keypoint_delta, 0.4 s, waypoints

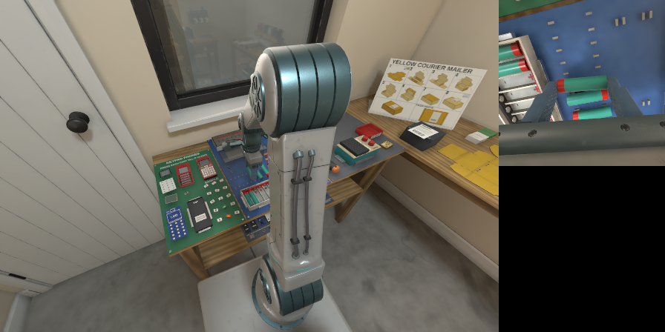R 6 539 490, 0 100 0, -31 0 95, 64. Base. Camera 586, 0 72 69, 100 0 0

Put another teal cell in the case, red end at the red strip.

R507479476443499514558499487 B500500500
